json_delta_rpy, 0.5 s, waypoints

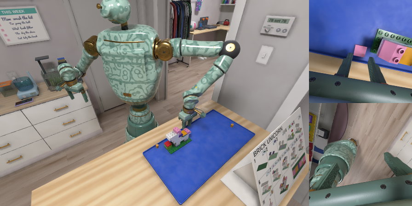R 241 -336 148, -3 0 -100, 0 -100 0, 110. L 190 402 49, 2 1 -100, 82 -58 1, 37. Base. Camera 826 426 686, -76 -27 -60, -32 95 -3

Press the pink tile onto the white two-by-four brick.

{"left": {"position": {"x": -3.3, "y": -0.3, "z": -28.8}, "rotation": {"roll": 0.0, "pitch": 0.1, "yaw": 0.0}}, "base": {"forward": -0.1, "left": 0.0, "turn_left": 0.0}}
